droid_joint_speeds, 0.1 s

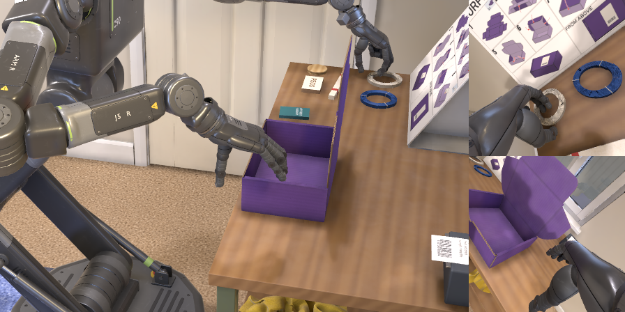R joints 21 73 -26 127 57 -52 23, 428 -269 913, 12 6 -99, 90 42 14, 95, tips 15 -8 124, 21 102 126, 4 102 126, -13 102 121, -28 100 105. L joints 48 50 -33 47 68 -49 -18, 586 559 791, 0 0 -100, -100 -4 0, 36, tips 15 -21 124, 24 -72 125, 6 -72 125, -10 -40 66, -21 -39 59. Torso joints 289. Base. Camera 678 -1459 1662, -20 84 -50, 97 24 2

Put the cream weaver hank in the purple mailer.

[0.00, 0.00, 0.00, 0.00, 0.00, 0.00, 0.00, 0.01, 0.000, 0.000, 0.000, 0.000, 0.000, 0.000, 0.000, 0.000, 0.000, 0.000, 0.000, 0.000, 0.000, 0.000, 0.000, 0.00, -0.09, 0.01, -0.17, 0.03, 0.09, -0.13, 0.62, 0.000, 0.000, 0.000, 0.000, 0.000, 0.000, 0.000, 0.000, 0.000, 0.000, 0.000, 0.000, 0.000, 0.000, 0.000, 0.000, 0.000, 0.000, 0.00]
